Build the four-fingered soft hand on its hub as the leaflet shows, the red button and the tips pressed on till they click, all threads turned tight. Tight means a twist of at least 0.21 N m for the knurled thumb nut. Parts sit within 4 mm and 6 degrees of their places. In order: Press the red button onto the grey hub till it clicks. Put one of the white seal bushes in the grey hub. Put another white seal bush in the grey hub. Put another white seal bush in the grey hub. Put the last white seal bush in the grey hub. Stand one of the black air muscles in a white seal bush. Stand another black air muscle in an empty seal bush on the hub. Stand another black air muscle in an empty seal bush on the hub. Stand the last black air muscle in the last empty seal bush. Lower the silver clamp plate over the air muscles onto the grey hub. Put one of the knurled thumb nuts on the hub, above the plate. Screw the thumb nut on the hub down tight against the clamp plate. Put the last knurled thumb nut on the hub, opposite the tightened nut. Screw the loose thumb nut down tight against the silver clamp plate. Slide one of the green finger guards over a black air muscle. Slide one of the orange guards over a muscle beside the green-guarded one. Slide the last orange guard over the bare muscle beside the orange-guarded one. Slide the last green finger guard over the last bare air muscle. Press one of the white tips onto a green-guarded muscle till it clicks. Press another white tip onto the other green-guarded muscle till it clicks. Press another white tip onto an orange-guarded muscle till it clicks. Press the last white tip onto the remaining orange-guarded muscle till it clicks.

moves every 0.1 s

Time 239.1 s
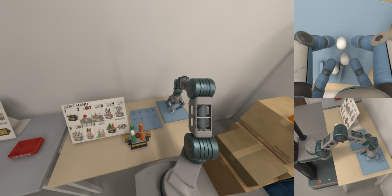C542 R561670405499600499408500540049t500466657i534500658m500534657r466500657e561569342

R501502501
hold
hold
R499505500t500505500i494500499m500495500r504500500
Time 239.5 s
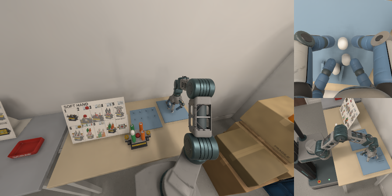C542 R561670405500600500408500540049t500466657i534500658m500534657r466500657e561569342

R500511500
R500518500t500505500i494500500r504500500
R500522501t500505500i495500500m500495500r504500500
R500520501t500505500i496500500m500496500r504500500
